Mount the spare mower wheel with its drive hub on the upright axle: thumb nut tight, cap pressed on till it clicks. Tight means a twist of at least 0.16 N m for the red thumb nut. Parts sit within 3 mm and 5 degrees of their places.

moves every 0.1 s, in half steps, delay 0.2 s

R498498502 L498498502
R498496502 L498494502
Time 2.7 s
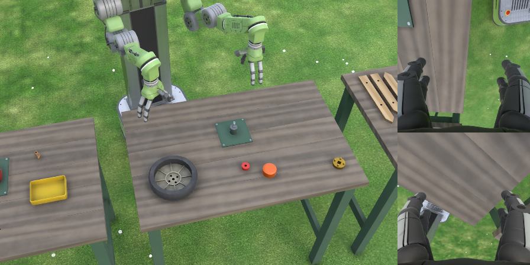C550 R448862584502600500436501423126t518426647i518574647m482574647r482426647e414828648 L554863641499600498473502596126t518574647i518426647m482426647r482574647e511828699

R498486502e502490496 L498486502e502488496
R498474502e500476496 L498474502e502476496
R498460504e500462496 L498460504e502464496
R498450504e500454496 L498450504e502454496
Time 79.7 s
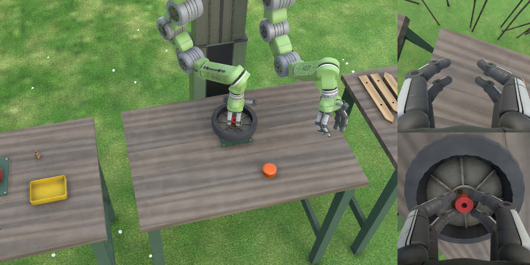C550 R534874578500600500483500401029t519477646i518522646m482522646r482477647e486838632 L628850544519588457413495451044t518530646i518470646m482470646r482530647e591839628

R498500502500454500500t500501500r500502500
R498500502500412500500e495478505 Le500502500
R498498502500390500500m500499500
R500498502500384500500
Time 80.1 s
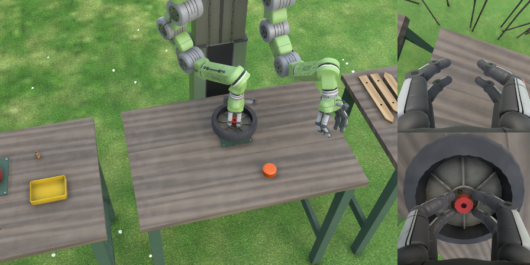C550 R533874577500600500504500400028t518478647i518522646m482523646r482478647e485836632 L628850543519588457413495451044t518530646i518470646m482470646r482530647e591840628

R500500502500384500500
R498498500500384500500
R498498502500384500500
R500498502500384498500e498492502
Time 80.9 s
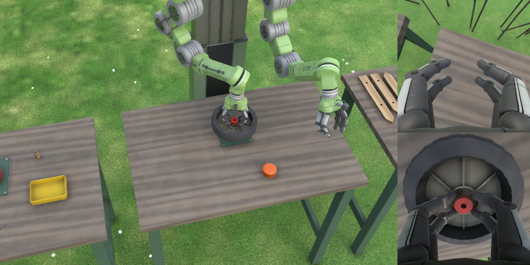C550 R534874577500600500599500510028t518478647i518522646m482522646r482478647e484829634 L628850544519588457413495451044t518530646i518470646m482470646r482530647e591840628

R500498502500382500500
R500500502500382500500e500496500
R498500502500384500500e500500500
R498500502500384500500e500502500
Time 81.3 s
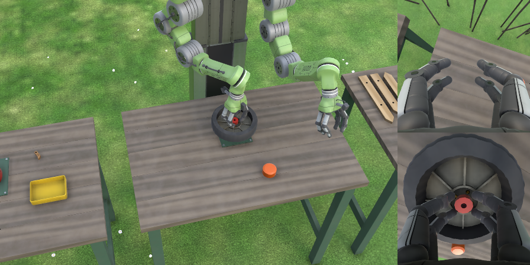C550 R534874577500600500560500580028t518478647i518522646m482522646r482478647e484829634 L628850543519588457413495451044t518530646i518470646m482470646r482530647e591840628

R498498502500384500500e500500500
R500500502500382500500e500502500
R500498502500382500500e500502500
R500498502500384500500e500500500
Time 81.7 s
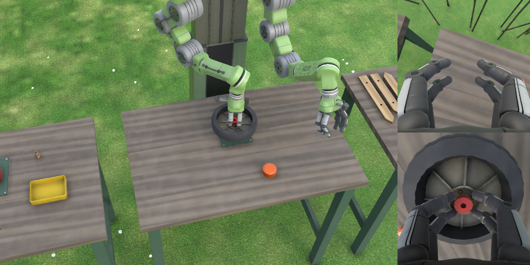C550 R533874577500600500483500599028t518478647i518522646m482522646r482478647e484830634 L628850544519588457413495451044t518530646i518470646m482470646r482530647e591840627

R498498502500384500500e500500500
R498500502500382500500t500503500i500498500m500498500r500503500e500504500
R498500502500384498500t500506500i500495500m500495500r500506500e500504500
R500500502500384498500
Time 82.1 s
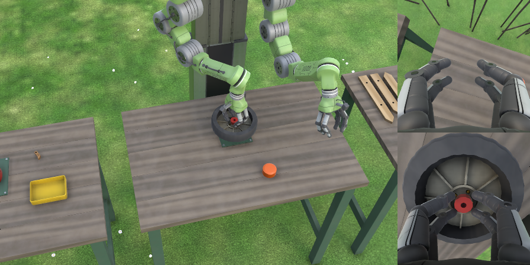C550 R533874577499600500416500554028t518478647i518522646m482522646r482478647e484830634 L628850544519588457413495451044t518530646i518470646m482470646r482530647e591840627

R498500502500382500500t500506500i500495500m500495500r500506500
R498500502500386500500t500506500i500495500m500495500r500506500
R498500502500414500500t500503500i500495500m500495500r500506500
R500500502500446500500t500499499i500495500m500495500r500501499
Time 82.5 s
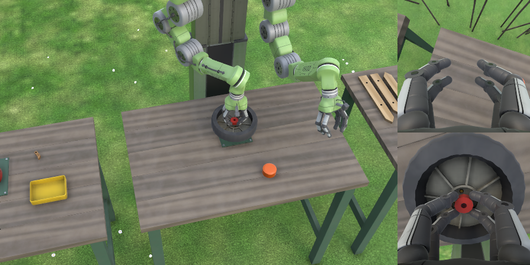C550 R533874577500600500403500476015t518485647i518516646m482516646r482485647e484827634 L628850543519588457413495451044t518530646i518470646m482470646r482530647e591840627

R498500502500480500500t500498500i500501500m500495500r500501499
R498502502500512498500t500504499i500496499m500496499r500507498
R498500502498556498500t500510497i500488495m500490496r500515495
R500500502498594500500t500515494i500481492m500484492r500521491
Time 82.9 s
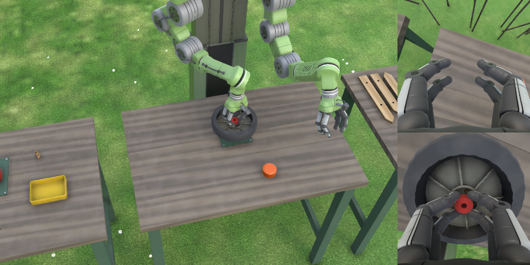C550 R533874577500600500416500446013t518486647i518515647m482512647r482485647e483826634 L628850544519588457413495451044t518530646i518470646m482470646r482530647e591840627

R500500502500614500500t500515493i500481491m500482490r500520490
R498500502500618500500m500482491r500519491
R498498502500620500500t500513494
R498498502500618500500m500483492
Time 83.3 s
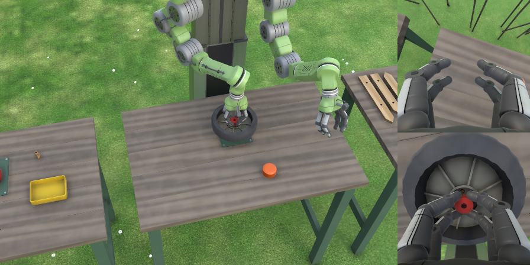C550 R534875577500600500400500508007t519489646i518513646m482511646r482490646e484831634 L628850544519588457413495451044t518530646i518470646m482470646r482530647e591840627

R498498502500618500500
R498498502500618500500e504506496
R498498502500618500500e502496498
R498498502500618500500e500494498
